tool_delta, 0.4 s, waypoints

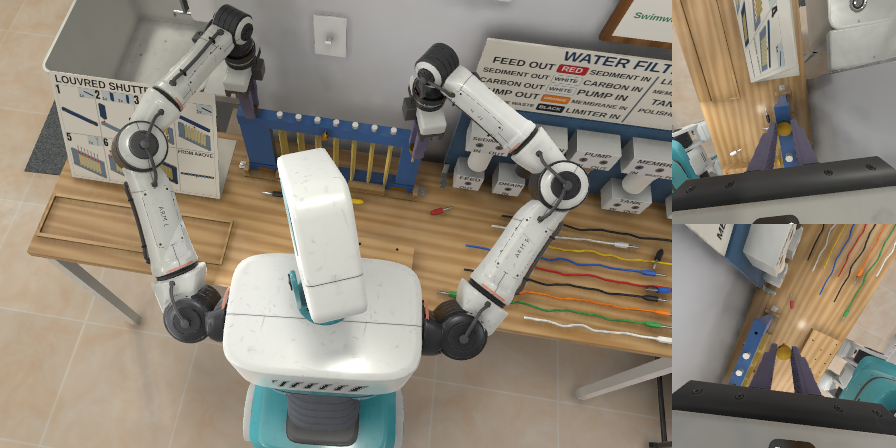R 181 1017 660, 0 100 -1, 12 -1 -99, 26. L -194 1048 787, 0 100 0, 16 0 99, 26. Base. Camera 2106, 0 91 42, 100 0 0

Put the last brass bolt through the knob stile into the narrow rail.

R514451478501500532489 L500500501500500500488 B500500500
